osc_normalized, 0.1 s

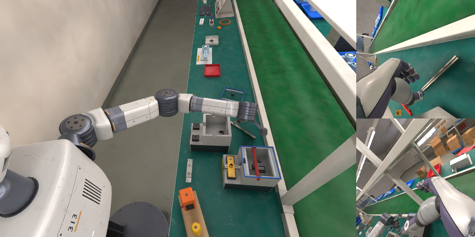R 555 -171 387, 20 97 -16, 98 -19 7, 96, tips 15 -12 123, 21 106 124, 4 106 125, -13 107 122, -28 104 102. L 691 384 64, -32 30 -90, -81 -58 9, 28, tips 15 -25 125, 21 -68 125, 4 -69 125, -12 -69 122, -27 -71 109. Camera 419 -144 774, -3 65 -76, 99 -10 -12

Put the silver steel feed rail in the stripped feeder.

[0.000, 0.000, 0.000, 0.000, 0.000, 0.000, -1.00, 0.000, 0.000, 0.000, 0.000, 0.000, 0.000, 0.000, 0.000, 0.000, 0.000, 0.000, 0.000, 0.000, 0.000, 0.000, 0.000, 0.000, 0.000, 0.000, 0.000, 0.000, 0.41, 0.000, 0.000, 0.000, 0.000, 0.000, 0.000, 0.000, 0.000, 0.000, 0.000, 0.000, 0.000, 0.000, 0.000, 0.000]
